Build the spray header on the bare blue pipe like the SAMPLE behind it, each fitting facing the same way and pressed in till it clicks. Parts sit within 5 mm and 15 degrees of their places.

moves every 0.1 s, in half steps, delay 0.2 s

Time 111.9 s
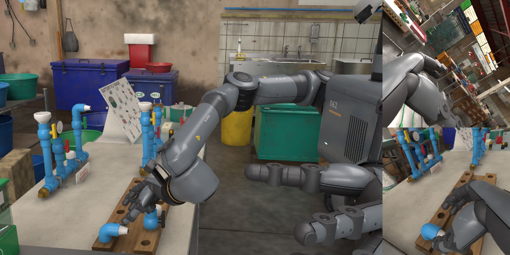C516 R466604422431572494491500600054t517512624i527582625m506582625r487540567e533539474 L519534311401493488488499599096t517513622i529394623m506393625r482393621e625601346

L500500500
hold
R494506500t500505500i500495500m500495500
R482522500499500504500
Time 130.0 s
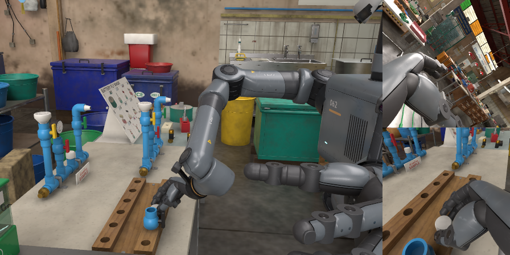C516 R480617452436576494490499600027t517523623i525567625m506567625r487540567e528538502 L519534311401493488488499599096t517513622i529394623m506393625r482393621e625601346

R501478498t502519495i499489497m500488496r500500497
R500456500r500500497
R502442504t502521494i499487496m500487495r500500497
R504440511r500500497
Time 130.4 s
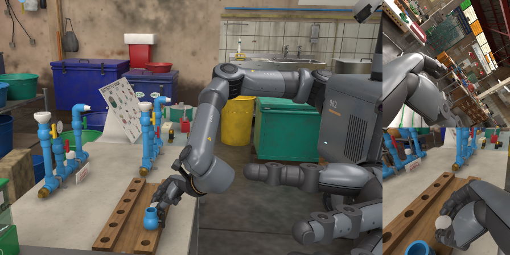C516 R480613452436576494490499600025t517525623i525566625m506566625r487540563e528535503 L519534311401493488488499599096t517513622i529394623m506393625r482393621e625601346

R507456546500502500500t502522494r500500497
R509474580500504500500
R511488603498504499500r500501498 L499498504
R512494607500506500500t502524493m500487495r500501498
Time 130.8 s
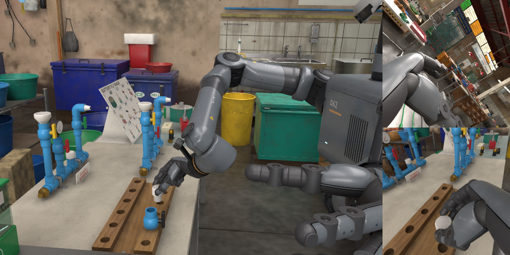C516 R481603461436576495491499600024t517525623i525565625m506566625r487540559e530527513 L519534311401493488488499599096t517513622i529394623m506393625r482393621e625601346

R515498607500506500500
R514498605500506500500t502526491i499486495m500486494r500501499
R512496604t502527491i499485495m500485494 L501500498
R509496604501504498500r500502499
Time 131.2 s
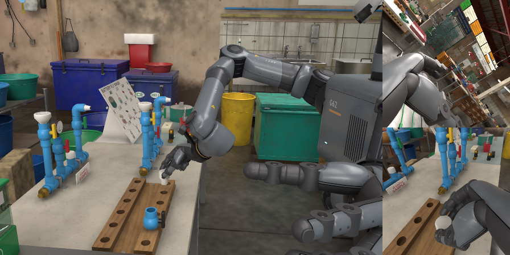C516 R484602485435576497495500600024t517525623i525565625m506566625r487541557e537523532 L519534311401493489489499599096t517513622i529394623m506393625r482393621e625601346

R508496606501506498500
R505496606500506500500
R505496606500506500500
R503496606500506500500e567490557
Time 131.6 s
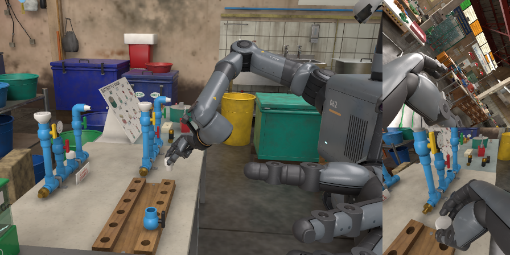C516 R485602508436577499498500600024t516525623i525565625m506566625r486543556e549520549 L519534311401493489489499599096t517513622i529394623m506393625r482393621e625601346

R497496606500506500500
R495496605501506498500
R493496605503506500500
R490496606500506500500
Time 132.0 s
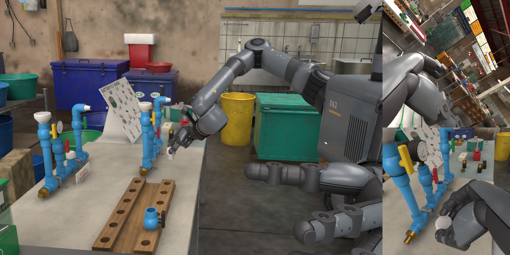C516 R485601531436577501502500600024t516525623i525565625m506566625r486543556e564519560 L519534311401493488488499599096t517513622i529394623m506393625r482393621e625601346

R484496606500506500500
R480496605
R477496602500504500500
R476496596500506500500
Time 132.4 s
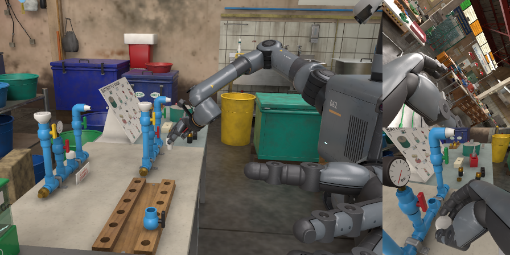C516 R481600554436577504506500600024t516525623i525565625m506566625r486543556e575521567 L519534311401493488489499599096t517513622i529394623m506393625r482393621e625601346

R478496577
R482496554
R492498527502502501500
R498500509
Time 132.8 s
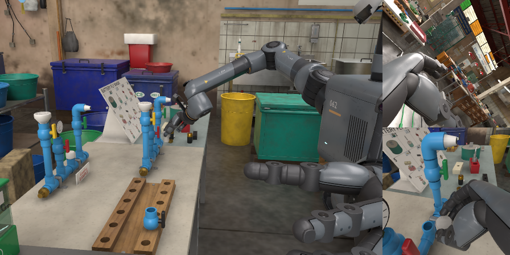C516 R477599571436577505508500600024t516525623i525565625m506566625r486543556e578522568 L519534311401493488489499599096t517513622i529394623m506393625r482393621e625601346

hold
hold
R486498501498500493500e481492491
R468500503498498485500
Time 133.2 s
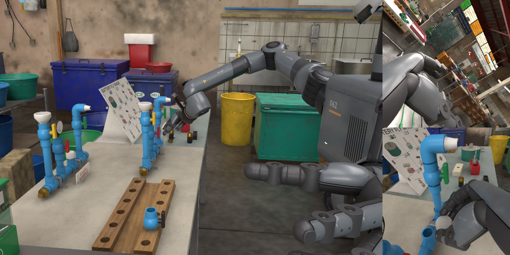C516 R476600572436577506509500600024t516525623i525565625m506566625r486543556e578522568 L519534311401493488488499599096t517513622i529394623m506393625r482393621e625601346

R454500504497498479500t504527491
R449504506497498476500
R456508504497498482500
R470516503498500487500
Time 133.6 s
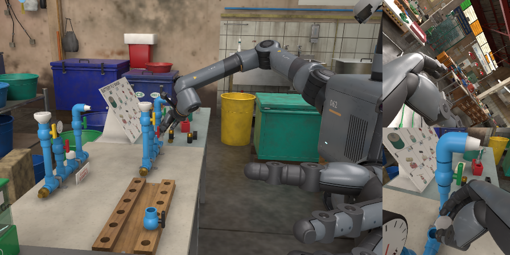C516 R468600573448585504508500600024t517525623i525565625m506566625r486543556e568521564 L519534311401493488488499599096t517513622i529394623m506393625r482393621e625601346

R486518504501500493500
R493516502
R493512499
R492506501500500503500
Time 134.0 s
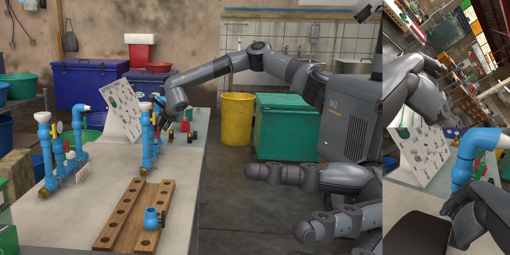C516 R463604573453588504508500600024t517525623i525565625m506566625r486543556e562523561 L519534311401493488488499599096t517513622i529394623m506393625r482393621e625601346

R497504500499500513500
R508506499501500523500
R515510498502500528500
R514512496502500525500
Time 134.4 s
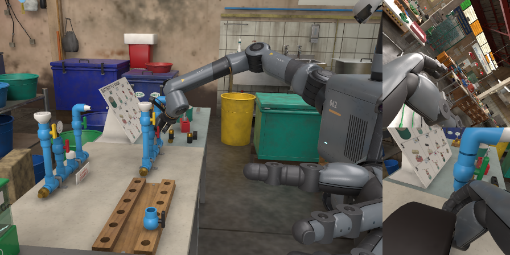C516 R463605573446584504508500600024t517525623i525565625m506566625r486543556e563523562 L519534311401493488489499599096t517513622i529394623m506393625r482393621e625601346

R507510498501500517500
hold
hold
hold
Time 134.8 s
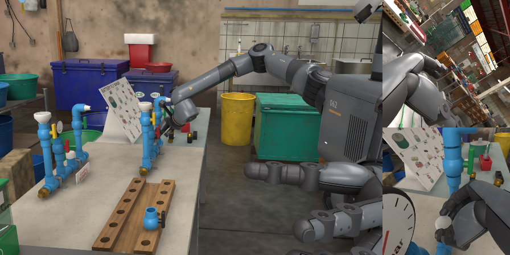C516 R465607573435576505508500600024t517525623i525565625m506566625r486543556e566524563 L519534311401493488489499599096t517513622i529394623m506393625r482393621e625601346

R500508500t505539483i498479492m500479490
R500520500t507547476i498475489m500475487
R501526498t507548474i498473488m500473486
R501528498
R500538500
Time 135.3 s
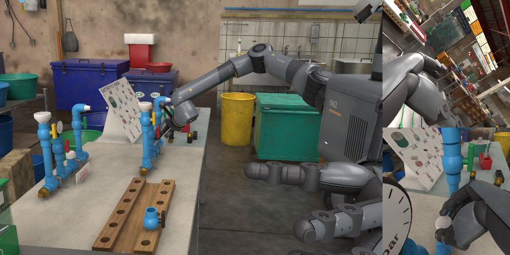C516 R464609573435576505508500600023t517526623i525565624m506566625r486543556e565524563 L519534311401493488488499599096t517513622i529394623m506393625r482393621e625601346

R500546500
R500546500
hold
hold
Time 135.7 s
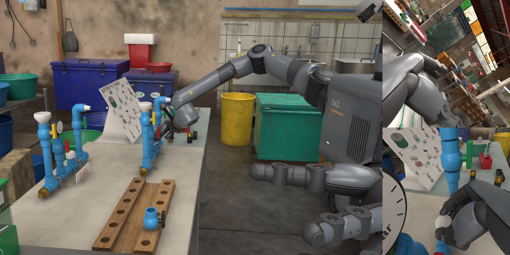C516 R465609573433574506508499600023t517527623i525565624m506566625r486543556e563525562 L520534310401493488489499599096t517513622i529394623m506393625r482393621e625601346

R499530502
R499516502
R500502500
R500492500
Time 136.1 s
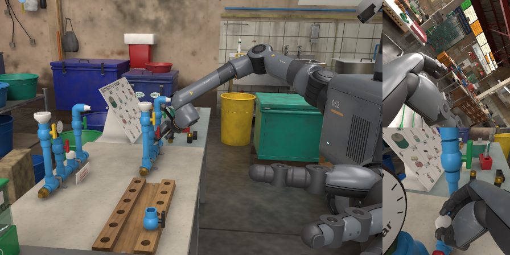C516 R465609573434575506508499600023t517527623i525565624m506566625r486543556e564525563 L520534311401493488488499599096t517513622i529394623m506393625r482393621e625601346

R500490500
hold
L501500498
hold
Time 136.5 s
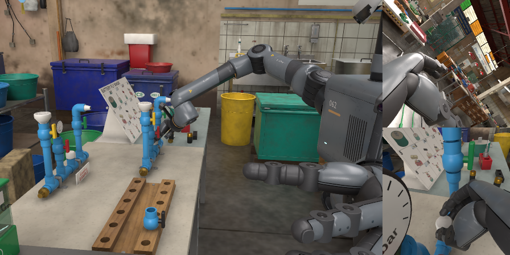C516 R465609573436576505508500600023t516527623i525565624m506566625r486543556e565525563 L519534311401494488488499599096t517513622i529394623m506393625r482393621e625601346

Rt506538484i498479493m500478491
Rt502514496i499493498m500492497
Rt500499500i500501500m500501500
Ri500502500
Rt501499500i500502500m500502500
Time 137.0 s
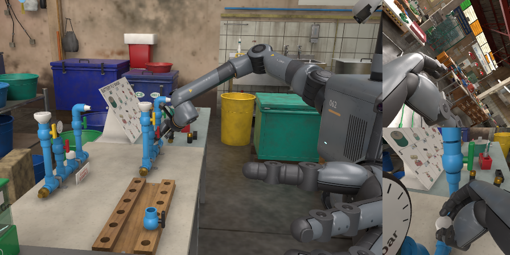C516 R465608573436576505508500600025t515525623i525565625m506567625r486543556e565524563 L519534311401493488488499599096t517513622i529394623m506393625r482393621e625601346

Rt501499500i500503500m500501500
R501504498t501495500i501506500m500505499r500499502
Rt501491500i501511500m500511499r500499505 L500500500
Rt501487500i501515500m500514499r500499505
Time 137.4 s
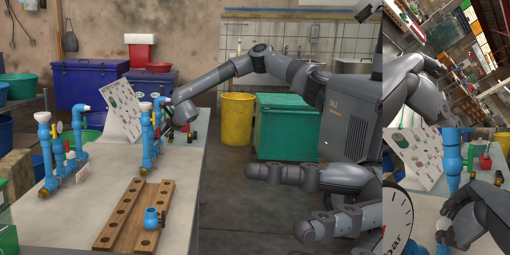C516 R465608573435576505508501600030t516523623i525568625m506570625r486543557e566524563 L519534311401493488488499599096t517513622i529394623m506393625r482393621e625601346

Rt500485500i502516500m500515499r500499505
Rm500509500r500499505
Rt500494500m500504500r500499504
Ri500501500r500499503
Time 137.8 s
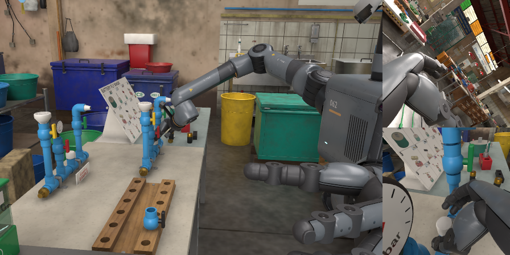C516 R465608573435576505508500600063t516507623i527586625m506587624r487541563e565524563 L519534311401493488488499599096t517513622i529394623m506393625r482393621e625601346

Rr500499502
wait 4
R503498500
R514484499
R527470500
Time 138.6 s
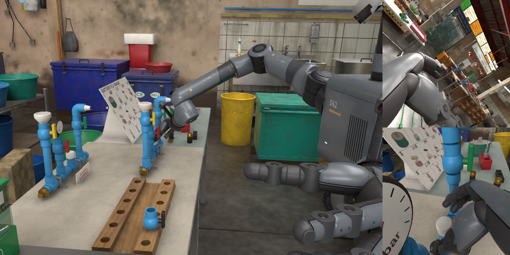C516 R465608573435576505508500600066t516505623i527587625m506588625r487540567e566524563 L519534311401493488488499599096t517513622i529394623m506393625r482393621e625601346

R542460497
R555456495
R569460494
R579464495
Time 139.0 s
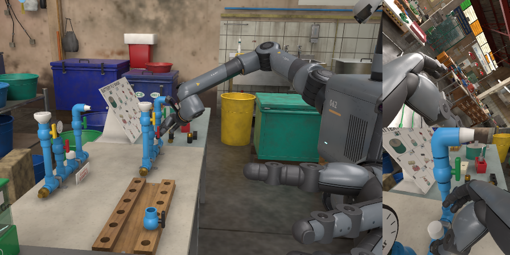C516 R473600572435576505508500600066t516505623i527587625m506588625r487540567e576522567 L519534311401493488488499599096t517513622i529394623m506393625r482393621e625601346

R585468495
R582470495
R565478496e578514508
R545484497
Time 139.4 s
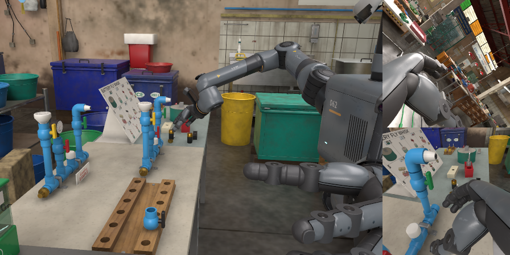C516 R491593571435576505508500600066t516505623i527587625m506588625r487540567e596522572 L519534311401493488488499599096t517513622i529394623m506393625r482393621e625601346

R523492499
hold
R500502500 L500500500
hold
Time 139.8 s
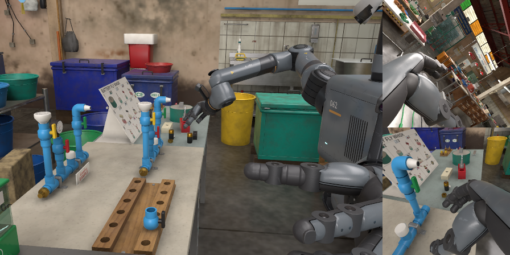C516 R497590571435576505508500600066t516505623i527587625m506588625r487540567e604524572 L519534311401493488488499599096t517513622i529394623m506393625r482393621e625601346

hold
hold
hold
hold
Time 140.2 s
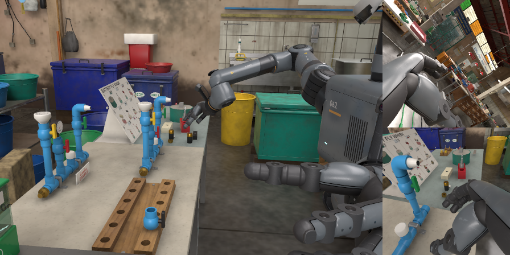C516 R497590571435576504508501600066t516505623i527587625m506588625r487540567e604524572 L519534311401493488488499599096t517513622i529394623m506393625r482393621e625601346

hold
hold
hold
hold
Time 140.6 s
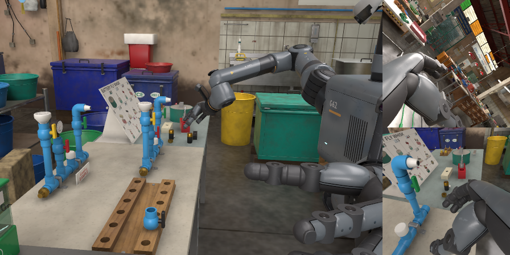C516 R497590571435576504508501600066t516505623i527587625m506588625r487540567e604524572 L519534311401493488488499599096t517513622i529394623m506393625r482393621e625601346

done
